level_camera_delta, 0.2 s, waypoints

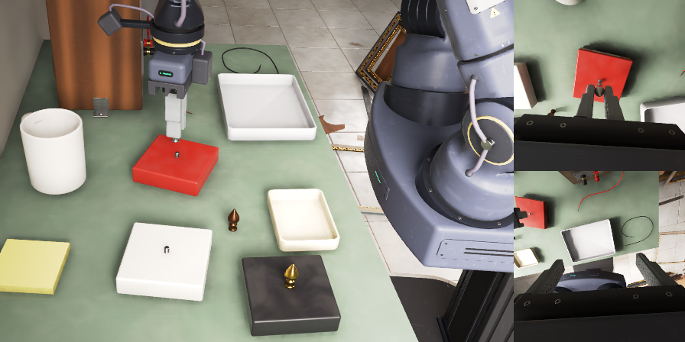R 0 205 962, 0 100 0, 0 0 100, 110. L -77 438 712, 0 100 0, 14 1 99, 15. Camera 1320, 5 58 81, 100 -9 0

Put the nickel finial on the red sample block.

R500500500500500500500 L503517501500500500497
